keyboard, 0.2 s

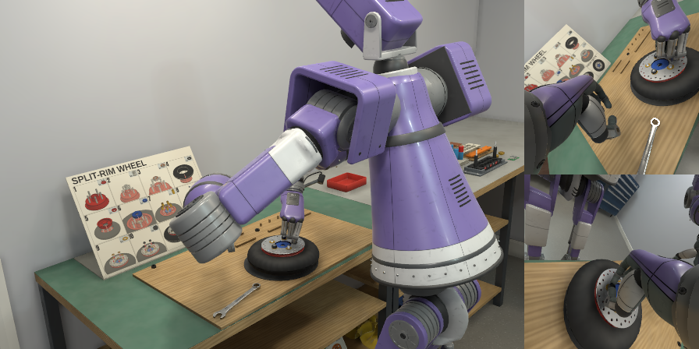R 56 642 1356, -14 99 -1, -4 -2 -100, 0, tips 18 36 105, 18 58 109, 6 43 67, -10 40 60. L -110 587 1217, 0 100 0, 24 0 -97, 9, tips 17 -30 106, 18 -64 108, 6 -43 74, -10 -40 66. Base. Camera 709, -1 31 95, 100 5 0

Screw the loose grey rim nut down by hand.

R> w1 k3 e21 l1 x1 middle 0 0 -2 ring 0 1 -1
